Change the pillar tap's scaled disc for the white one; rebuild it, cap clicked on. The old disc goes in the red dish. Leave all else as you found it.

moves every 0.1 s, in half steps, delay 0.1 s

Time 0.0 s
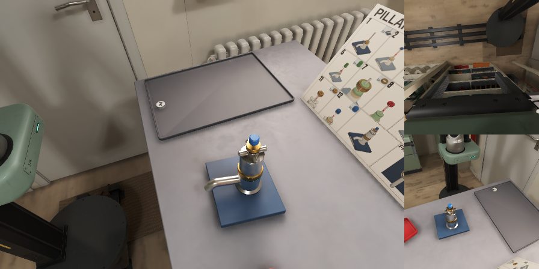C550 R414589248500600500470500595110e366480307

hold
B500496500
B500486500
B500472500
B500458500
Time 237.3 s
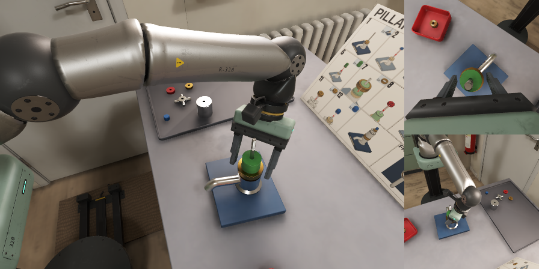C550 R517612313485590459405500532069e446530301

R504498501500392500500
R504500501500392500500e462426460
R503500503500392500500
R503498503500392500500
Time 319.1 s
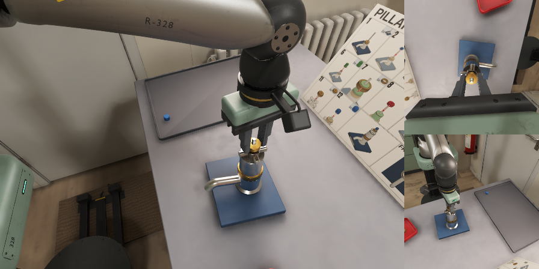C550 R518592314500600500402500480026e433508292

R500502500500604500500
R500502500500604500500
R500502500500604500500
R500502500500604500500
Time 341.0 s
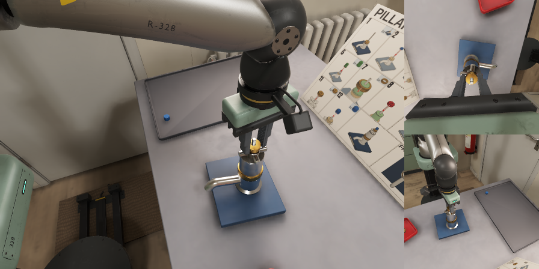C550 R518593314500600500403500477027e434509292

R500502500500602500500
R500502500500600500500
R500502500498600499500
R500502500498602499500
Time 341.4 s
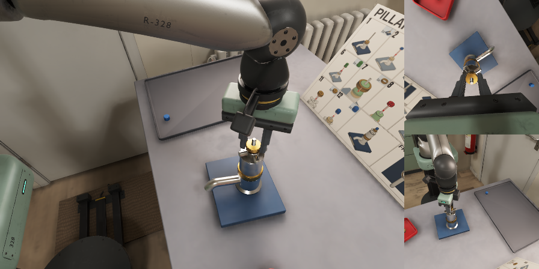C550 R518593314500600500414500552027e432508297

R500502500500602500500
R500502500500600500500e494504529
R500502500500600500500
R500502500500600500500
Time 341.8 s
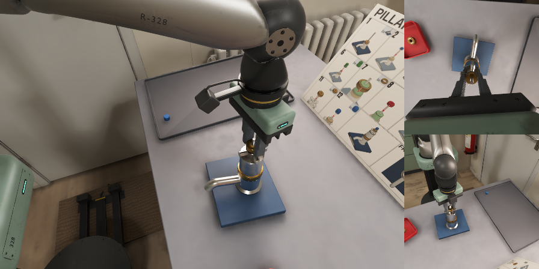C550 R518593314500600500475500597027e431509303

R500502500500600500500
R500502500500602500500
R500502500500602500500
R500502500500602500500
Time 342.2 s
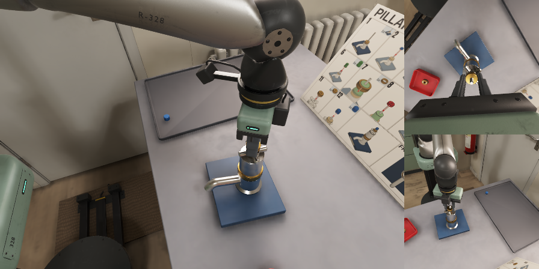C550 R518593314500600500550500587027e430510308

R500502500500600500500
R500502500500600500500
R500502500500600500500
R500502500500600500500
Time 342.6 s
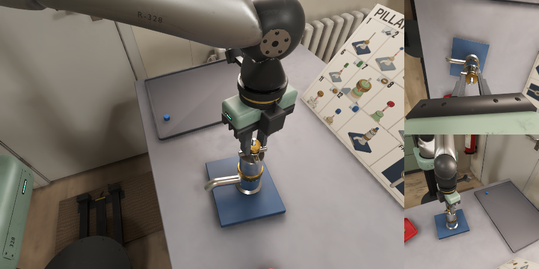C550 R518593314500600500596500528027e430512313

R500502500500590500500
R500500500500576500500e500512523
R500500500500562500500
R500500500500552500500
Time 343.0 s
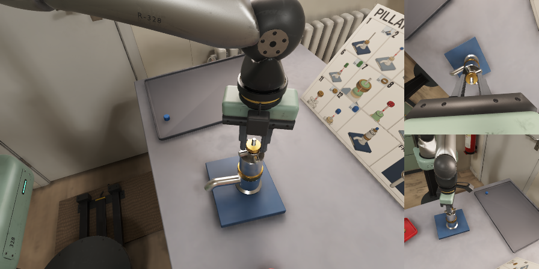C550 R518593314500600500595500470027e429514317

R500500500500550500500
R500500500500546500500
R500500500500536500500
R500500500500526500500
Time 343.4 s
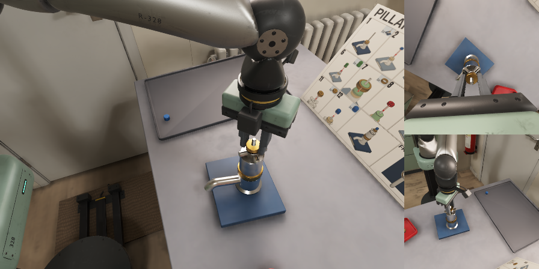C550 R518593314500600500581500442026e429515319

R500500500500516500500
hold
hold
R500500500500504500517
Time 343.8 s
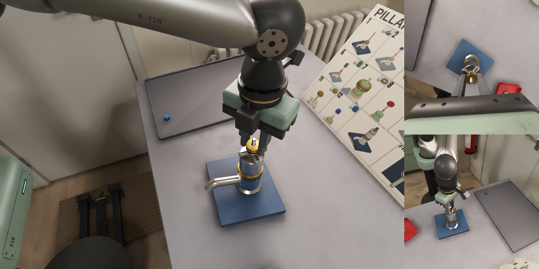C550 R518593314500600500578500437026e429516319

hold
hold
R500502500500500500500
hold
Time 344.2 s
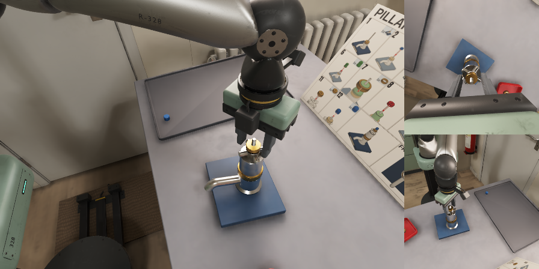C550 R518593314500600500577500436043e429516319

R500500500
hold
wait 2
R500492500
R500480500
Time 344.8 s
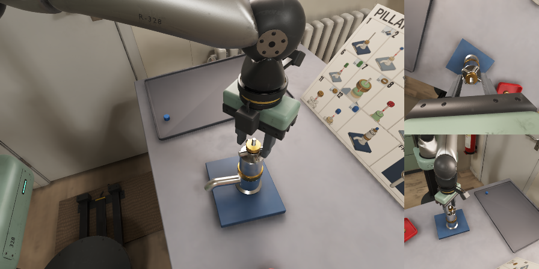C550 R518592314500600500577500436043e429515319

R500460500
R498446501
R488440513500494500500
R475448528500486500500
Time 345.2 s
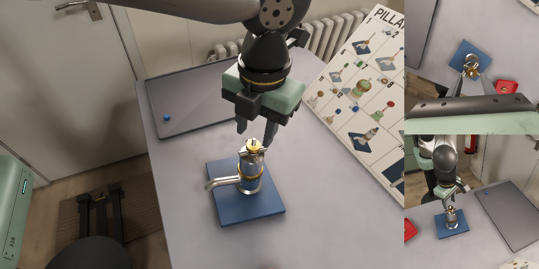C550 R516582315500600500578500437043e427512318

R456474550500476500500
R439502566500466500491
R433524574500464500500
R433534572499464502500
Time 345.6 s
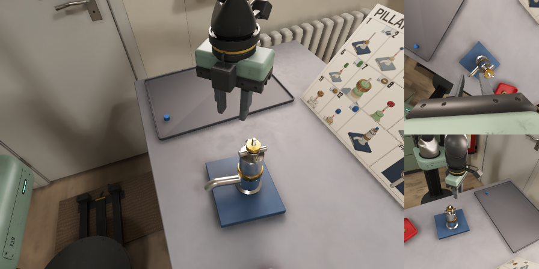C550 R504580328501600500590500456034e416504322

R436540571499464502500
R436544569500464500500e457488527
R436546569500466500500
R438548569500466500500
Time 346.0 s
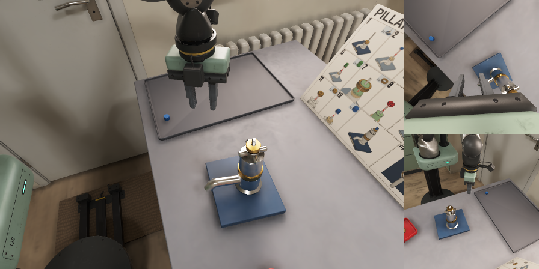C550 R490590344500600500598500482034e406502328

R439548567500466500500
R439548567500466500500
R439550567500466500500
R439550567500466500500
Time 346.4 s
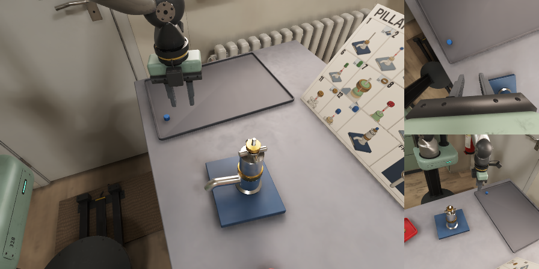C550 R477601359500600500600500509034e400501332

R439550567500468500500
R441552568500468500500
R447556560500472500500
R457562546500476500500
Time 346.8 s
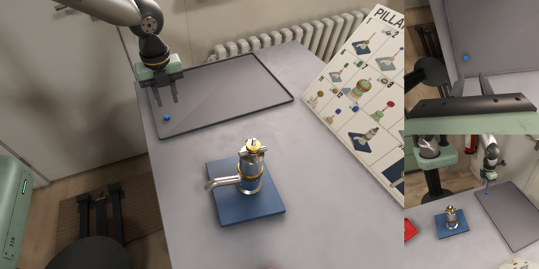C550 R464613373500600500595500532034e396504338

R476562526502486501500
R490554512
R498538501500500500500
R500524500
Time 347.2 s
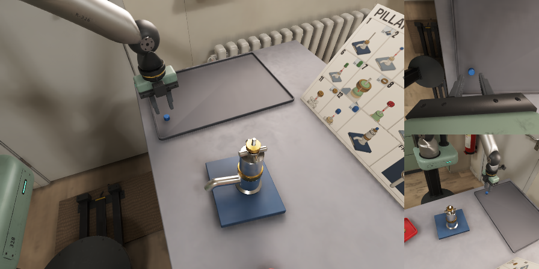C550 R460624377500600500592500538034e398509343

R500510500
hold
R500500500
hold
hold
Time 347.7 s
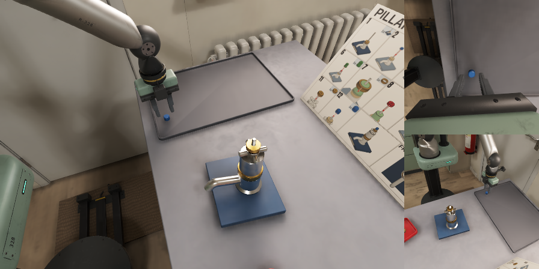C550 R460626377500600500592500538034e398510343

hold
R500508500
R500518500
R500524500
R500522500
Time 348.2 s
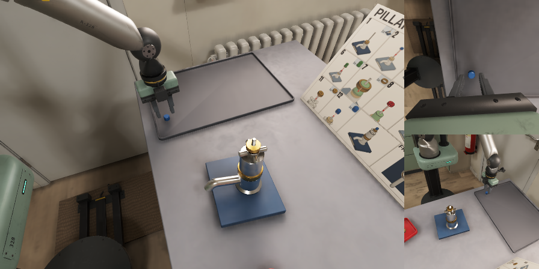C550 R460628377500600500592500538034e399512344

R500516500
R500512500
hold
hold
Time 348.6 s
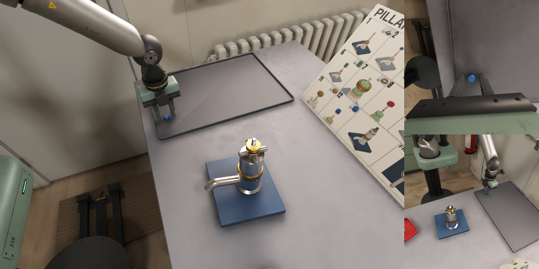C550 R460632377500600500592500538034e400513345

hold
R500500500500498500466
hold
hold
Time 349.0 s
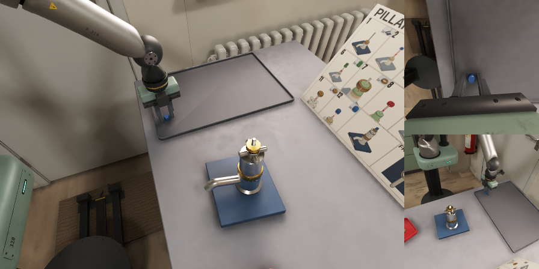C550 R460632377500600500592500539017e400513345

hold
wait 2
R500484500
R500466500
R501438498
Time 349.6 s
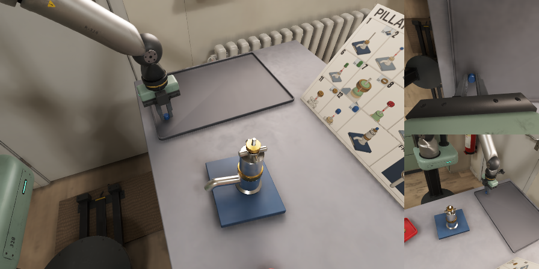C550 R460628377500600500592500539017e399511344

R506416493
R522412475
R542422456
R555434441
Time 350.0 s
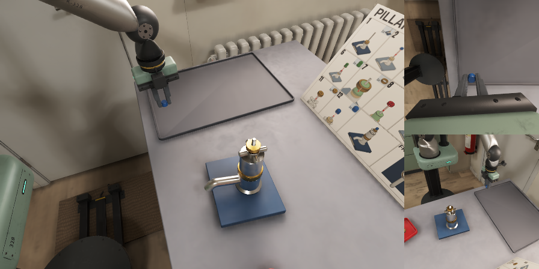C550 R465610371501600500592499539017e397503336

R561442433
R564448429
R566448430
R567448428
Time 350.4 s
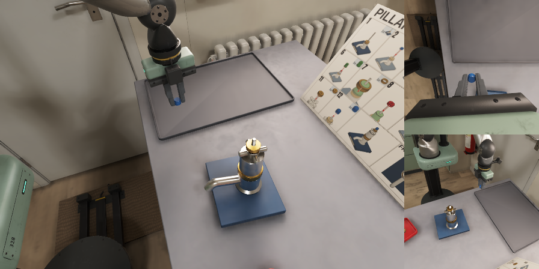C550 R479598356500600500592500539017e403499328

R567448428e528500475
R564450429
R564452429
R567454426
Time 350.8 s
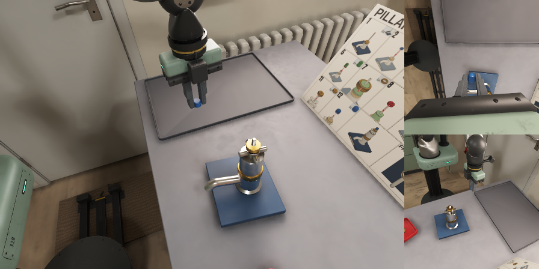C550 R494586340500600500592500539017e409500322

R567456426
R567460426
R567468426
R564486429
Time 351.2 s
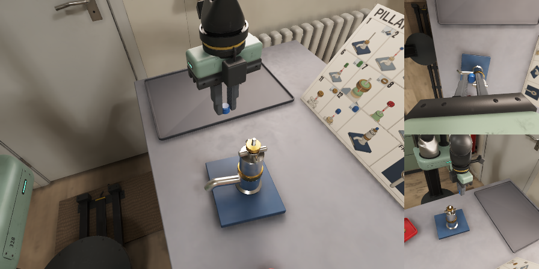C550 R509578324500600500592500539017e420504315

R558504438
R539524459
R518536482
R504528495
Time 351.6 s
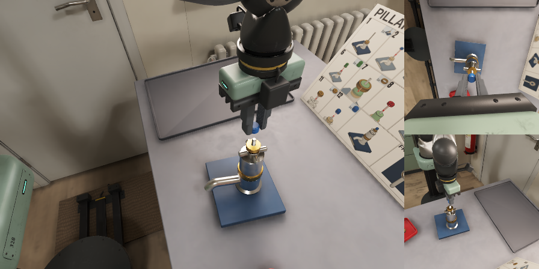C550 R517582314500600500592500539017e428509311

R501514498
R500504500
hold
hold
R500508500
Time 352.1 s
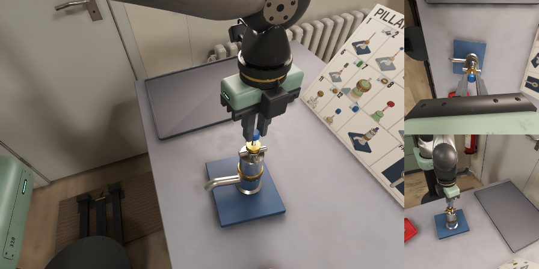C550 R517584314500600500592500539017e428510311

R500514500
R500518500
R500516500
R500514500
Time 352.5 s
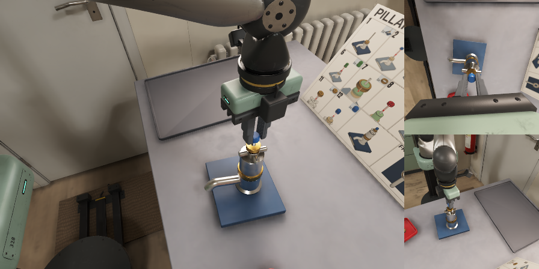C550 R517587314500600500592500539017e429510311

R500512500
R500512500
hold
hold
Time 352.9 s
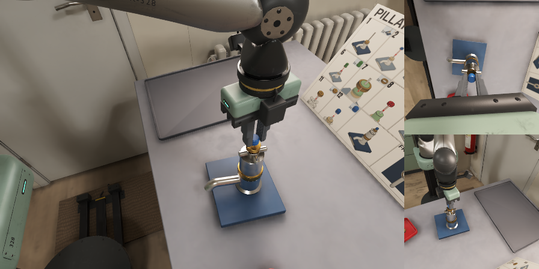C550 R517587314501600500592499539017e429510311

R500508500
R499504502
R499500502
R500496500
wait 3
R499498502
R499500502500502500516
hold
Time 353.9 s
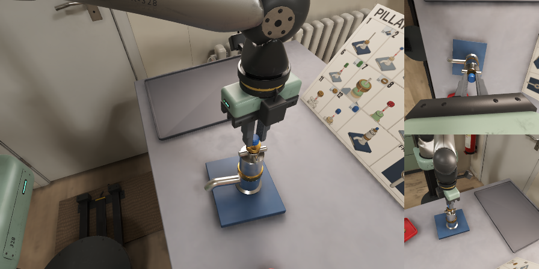C550 R517587314500600500592500539017e429510311

R500500500
hold
hold
hold
R500488500
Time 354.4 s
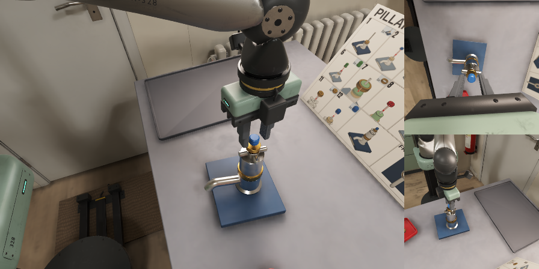C550 R518587314500600500592500538033e429510312

R500470500500500500540
R496444499500500500540
R492422498500500500540
R479416494500500500536
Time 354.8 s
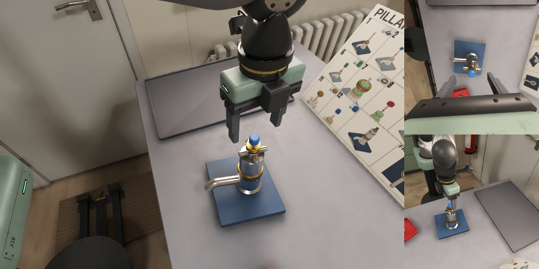C550 R517576314500600500592500538091e427507310

R465424492
R459440492
R461456491
R473472492
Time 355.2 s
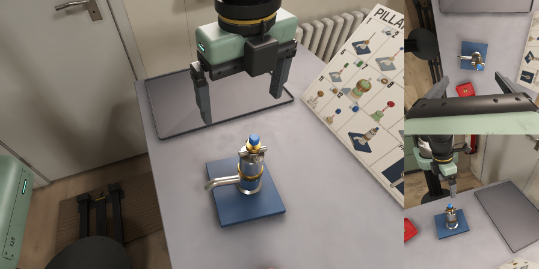C550 R509562312501600500592499538110e418499308

R484482497
hold
R498500499
hold
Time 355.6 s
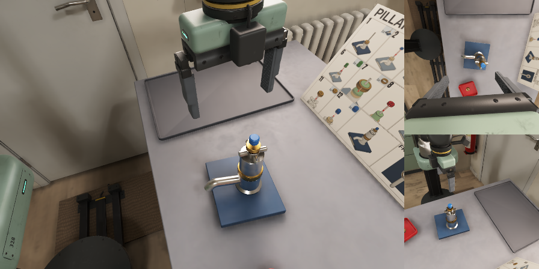C550 R506560312500600500592500538110e416497307

hold
hold
hold
hold
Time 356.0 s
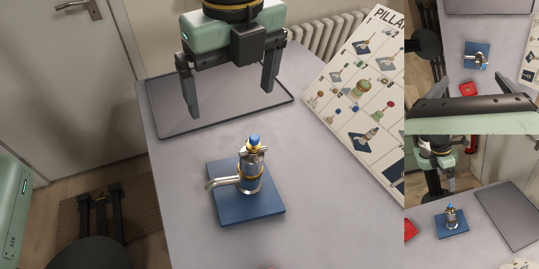C550 R506560312500600500592500538110e416497307

hold
hold
hold
hold
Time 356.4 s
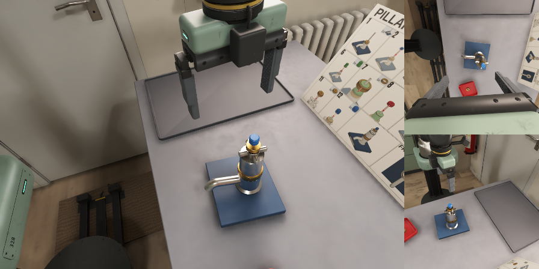C550 R506560312500600500592500538110e416497307

done
